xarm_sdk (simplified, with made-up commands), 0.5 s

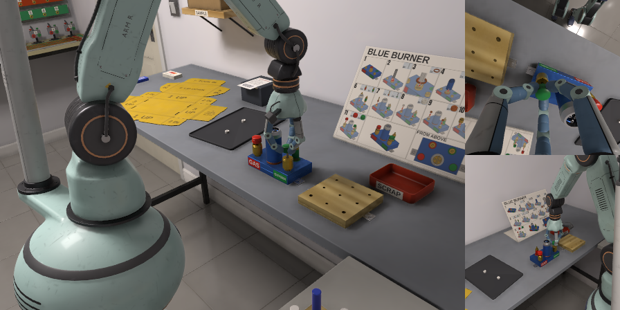R 359 -160 952, -1 1 -100, 31 95 0, 16, tips 0 -15 145, 14 6 145, -15 11 145. Base. Camera -367 -664 1404, 64 61 -46, 65 -75 -9
arm.set_servo_cartesian([358.8, -159.5, 952.4, 179.8, -0.6, 162.1])
arm.set_gripper_position(96)
arm.move_thumb(0.0, -14.6, 144.6)
arm.move_index(14.0, 6.5, 144.9)
arm.move_middle(-14.5, 10.8, 145.4)
base.move(0.0, 0.0, 0.0)

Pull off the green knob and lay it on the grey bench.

arm.set_servo_cartesian([358.8, -159.1, 963.5, 179.8, -0.6, 162.1])
arm.set_gripper_position(281)
arm.move_thumb(0.0, 24.5, 112.5)
arm.move_index(-31.1, -17.2, 91.7)
arm.move_middle(30.4, -19.2, 89.4)
